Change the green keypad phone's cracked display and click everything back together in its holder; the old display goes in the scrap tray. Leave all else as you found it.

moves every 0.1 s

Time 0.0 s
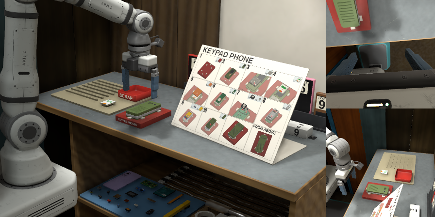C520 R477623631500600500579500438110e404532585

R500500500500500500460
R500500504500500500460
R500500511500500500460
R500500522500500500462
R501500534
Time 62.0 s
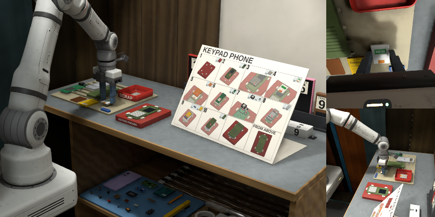C520 R442653698500600500578500438039e414544627

R507480495
R517478491
R530482484
R539489478499499500500
R544495475
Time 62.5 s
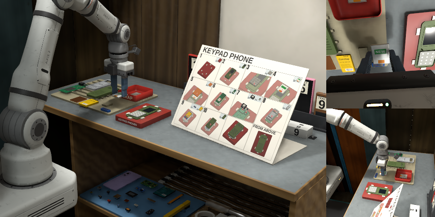C520 R454645692500600500579500438039e417542620

R545499474
R545500474
R544501475
R539504479
R531508483
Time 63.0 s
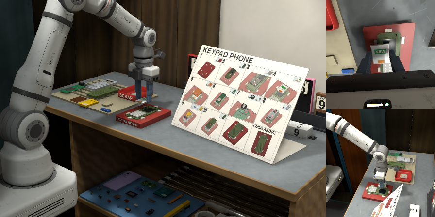C520 R479646678500600500579500439039e426543616

R518511489
R508511495
R502507499
hold
hold
hold
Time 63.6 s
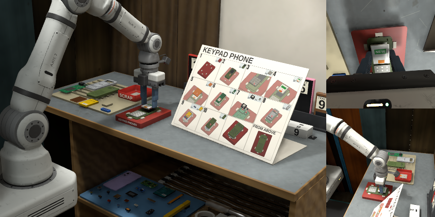C520 R483649676500600500579500439039e429544617

R500502500
R499505500
R499506500
R500505500
R500504500
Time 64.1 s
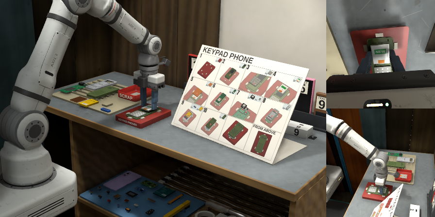C520 R482651676500600500579500439039e430545618

R500503500
R500502500
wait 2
R500501501
R500501501500500500500
R501501500
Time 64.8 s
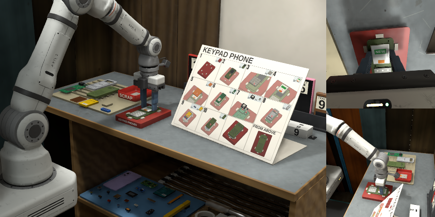C520 R482652676500600500579500439039e430545618

R502501499
R501501499
R499501500
R499501500
R500500499
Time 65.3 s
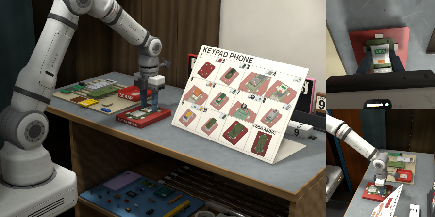C520 R483653676500600500579500439039e430545618

hold
R499500500
hold
R500500501
hold
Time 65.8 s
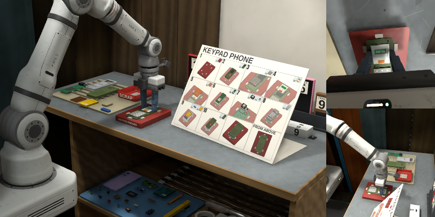C520 R483653676500600500579500439039e430545618

hold
hold
R500500500500500500510
R500500500500500500509
hold
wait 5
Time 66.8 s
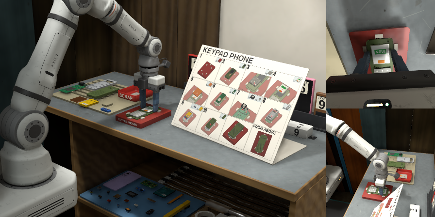C520 R483653676500600500579500439048e430545618

R500494500
R499487501
R492482504
R482481509500500500505
R469486515
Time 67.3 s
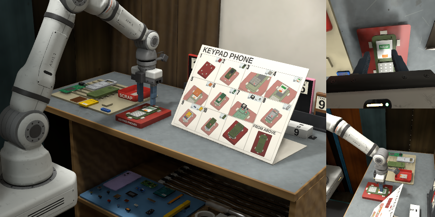C520 R480647677500600500579500439048e427543616

R460493521
R455498523
R455499523
R455500523
R455501523500501501500
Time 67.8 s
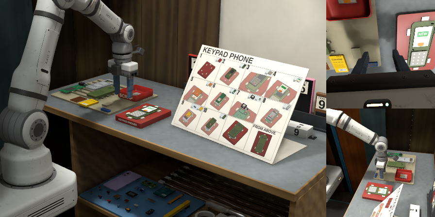C520 R456644690501600500579499439053e417541619

R454500523
R454500523
R455500523
R455500523
R455500524501501500500
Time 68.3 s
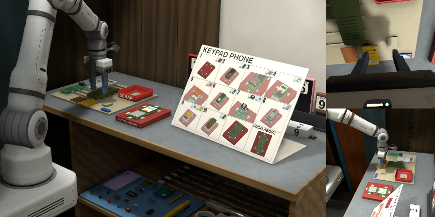C520 R434645701500600499578500438053e409542624

R456500523
R461502520
R469504516
R480507510
R489508505
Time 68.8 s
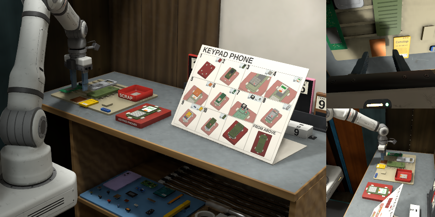C520 R413646711500600500578500437053e402545630

R496506502
hold
hold
hold
R500508499
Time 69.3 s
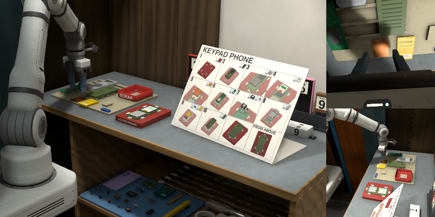C520 R412648712500600500578500437053e402545631

R500517499
R500519500
R500515500
R500511500
R500507500
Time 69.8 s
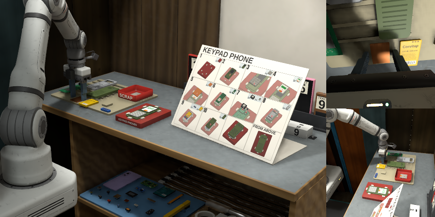C520 R412656712500600500578500437053e403547635

R500504500
hold
hold
R500500500500500500485
hold
hold
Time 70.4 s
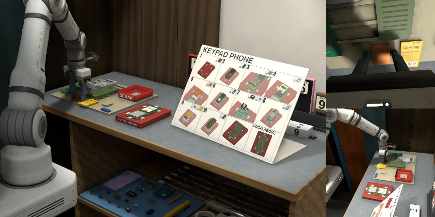C520 R412657712500600500578500437046e403548635

hold
hold
hold
R499500500500500500494
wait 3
R500494499
R501486499
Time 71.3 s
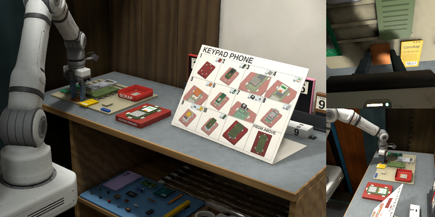C520 R411657712500600500578500437043e403547635

R507478497
R516474493
R529478485
R539484479
R545492477499500500500
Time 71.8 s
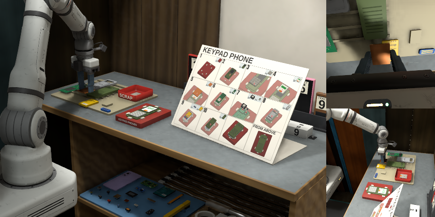C520 R423645706500600501578501437043e406543626

R547496477
R547499476
R546499475
R546500476500499499500
R547500476
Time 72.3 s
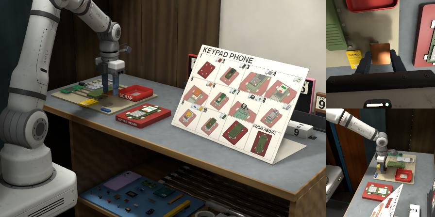C520 R445644695500600500578500437043e415541620

R547500476
R546500476500500500500
R546500477
R545501477
R540505479
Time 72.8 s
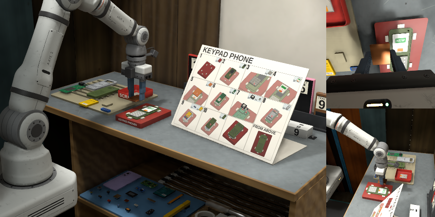C520 R473645681499600500578501438043e424542617

R532508484
R519511490
R508512496
R502507499
hold
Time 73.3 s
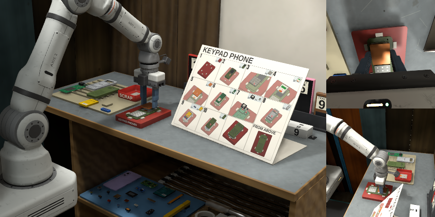C520 R483650676500600500578500438043e429544617

hold
R499502500500499500500
R500505500
R500506500
R500505499
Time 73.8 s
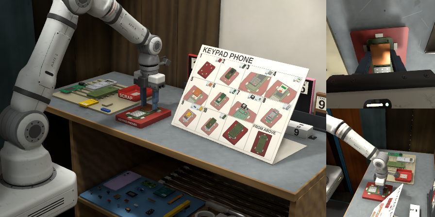C520 R483651676500600500579500439043e430545618

R500503500
R500502500
R500502500
hold
R500501500
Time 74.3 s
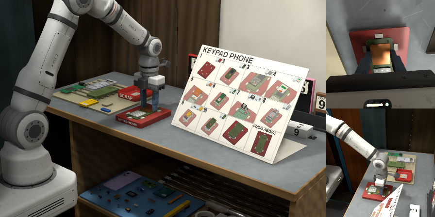C520 R483653676500600500579500439043e430545618

hold
hold
R500500500500500500510
R500500500500500500509
hold
hold
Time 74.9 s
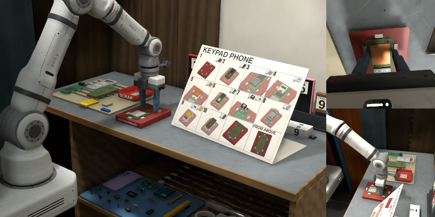C520 R483653676500600500579500439052e430545618

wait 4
R499494500
R498487501
R493482507
R485481514500500500507
R474486523
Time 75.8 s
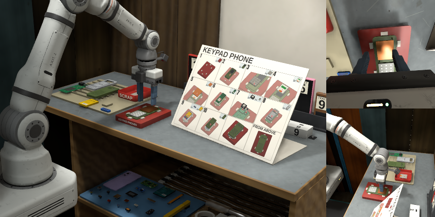C520 R479646679500600500579500439054e427543617

R465493530
R461499534
R461500535
R461500535500501500500
R461500535
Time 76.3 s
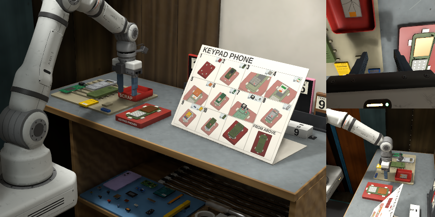C520 R461644694500600500579500439059e420544624

R461500534
R462500534
R462500534
R461500534
R461500534
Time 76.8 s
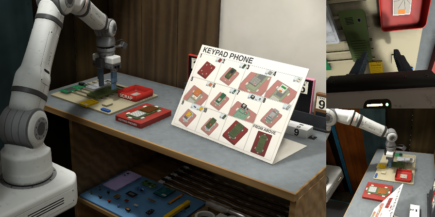C520 R440645713500600499578499438059e413549635

R461500534
R461501534
R461500534501501500500
R462500534
R463500534
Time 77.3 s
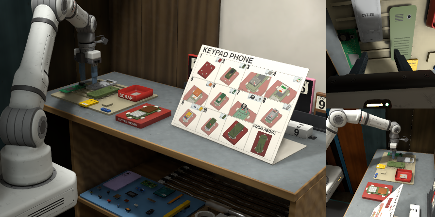C520 R417644733501600500578499437059e405557647

R466501530
R472502524
R481503516
R489506510
R495504504
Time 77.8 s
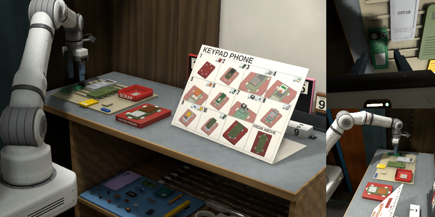C520 R405646744501600500578500437059e400565655

hold
R500499500
hold
R500501500
R500508499
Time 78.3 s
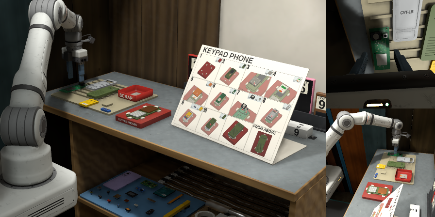C520 R404647745500600500578500437059e399565655

R500515499
R500518500
R500515500
R500511500
R500507499
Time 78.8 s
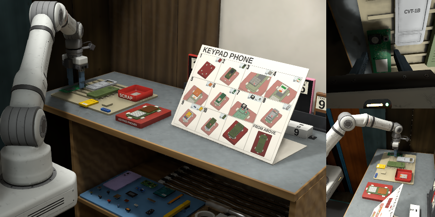C520 R404654745500600500578500437059e400567657

R500504499
hold
R500501500
R500500500500500501484
hold
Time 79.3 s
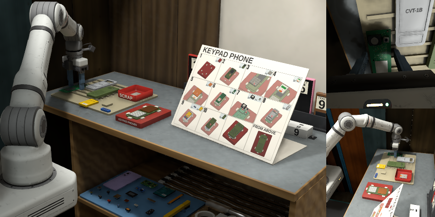C520 R404656745500600500578500437059e400567657

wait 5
R500500500500500500494
hold
hold
hold
hold
R500494500
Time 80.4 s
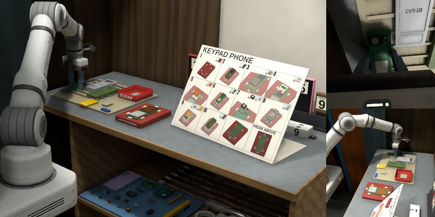C520 R404655745499600500578501437047e400567657

R501486499
R507479493
R514476486
R525480476
R533487468
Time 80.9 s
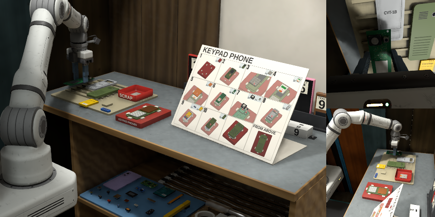C520 R412645737499600501578501437047e402560651

R538494463
R538497463
R538499463
R538499463
R538499463
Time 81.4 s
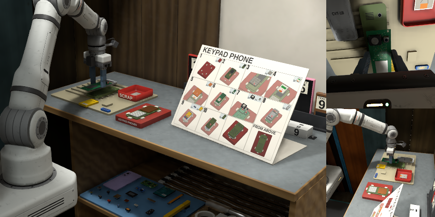C520 R430645719499600501578501437047e410550637

R538500463
R538500463499499499500
R538499462
R538499463
R538499463500500500500
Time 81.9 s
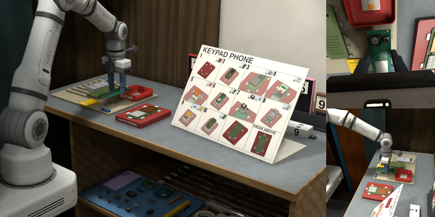C520 R451644699500600500578500438047e417544625

R538500463
R538499463
R538500463
R537501464
R533504468
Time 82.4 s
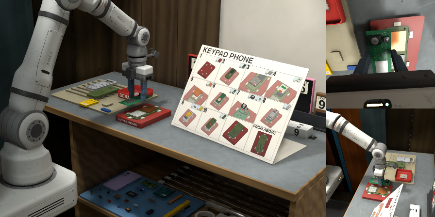C520 R472645680500600500578501438047e423541615

R526508474
R516511484
R507512493
R502508498
hold
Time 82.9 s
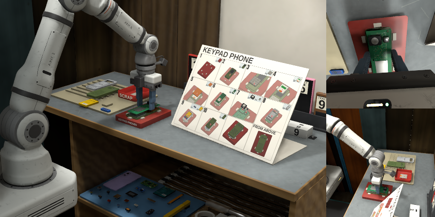C520 R480650672500600500578500438047e427542614

hold
hold
R499501500500499500500
R499503500
R499504500
R499504500
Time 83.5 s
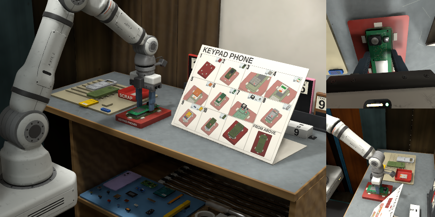C520 R479651672500600500579500439047e427542615

R500503500
R500503500
R500502500
R500502500
hold
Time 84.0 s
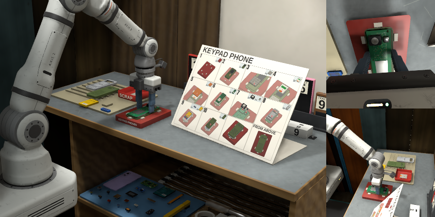C520 R479652672500600500579500439047e428543615

hold
hold
R500500500500500500510
R500500500500500500509
hold
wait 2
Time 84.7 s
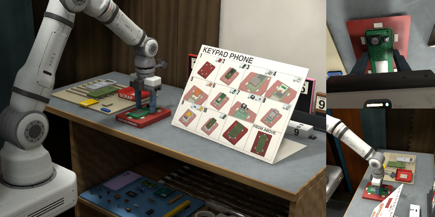C520 R479653672500600500579500439056e428543615

hold
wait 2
R500493499
R499487501
R494482509
R488482519500500500512
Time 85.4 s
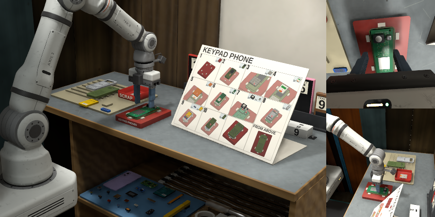C520 R478648673500600500579500439056e426542614

R481488530
R476495539
R473499544
R473500544
R473500544
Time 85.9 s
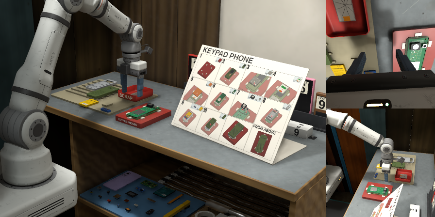C520 R466645693500600500579500439068e423545623

R472500544
R472500544
R473500544
R473500544500501500500
R473500544
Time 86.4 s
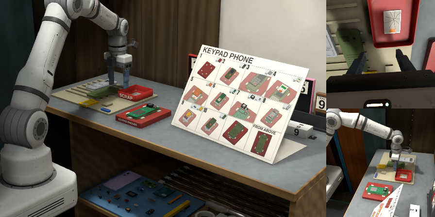C520 R451644717500600499579499438068e419552638

R473501544
R473501544
R473500544
R473500543
R476501538
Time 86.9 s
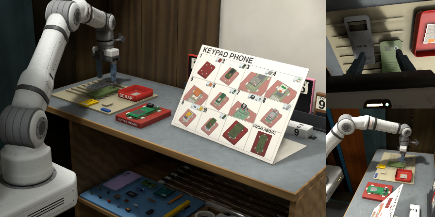C520 R435645743500600499578499438068e414566654

R480501531
R486500522
R491501514
R496501506
hold
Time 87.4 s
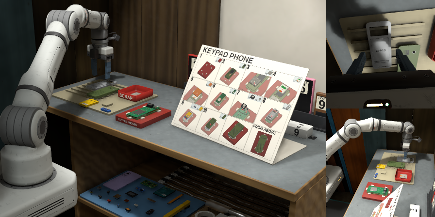C520 R429645751500600499578499438068e412575662

R500499500
hold
R500501500
R500508500501501500500
R500516500
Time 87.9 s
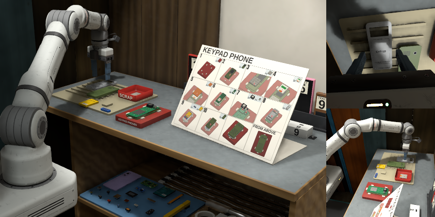C520 R429647752500600500578500437068e412575662

R500518499
R500515500
R500510500
R500507500
R500504499
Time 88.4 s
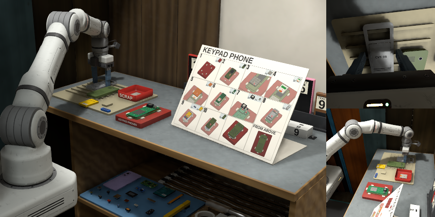C520 R429654752500600500578500437068e412576663

R500502499
hold
hold
R500500500500500500476
hold
hold
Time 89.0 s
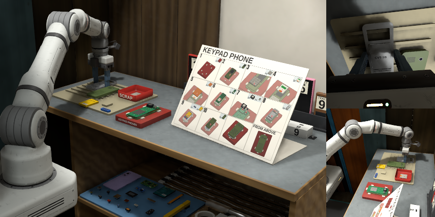C520 R429654752500600500578500437058e412576663

hold
hold
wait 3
R500493500
R501486499
R505480491
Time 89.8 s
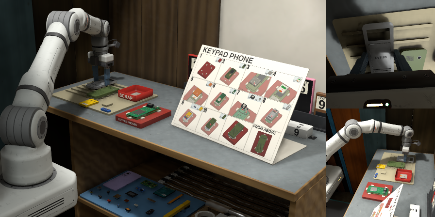C520 R429652751500600500578500437057e412575662

R511478481
R519483468
R524490459
R526496455
R526498455499499500500
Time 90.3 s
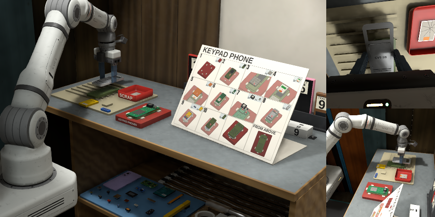C520 R440645734500600501578501437057e415560649

R527499454
R527499454
R527499454
R527499455
R527499455
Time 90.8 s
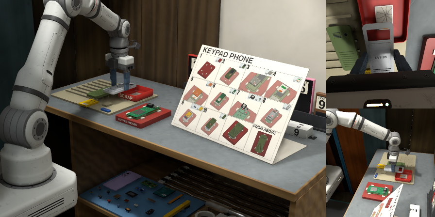C520 R454645710500600500578500438057e420549633

R527499454
R527500454
R527500454
R527499454
R526499456
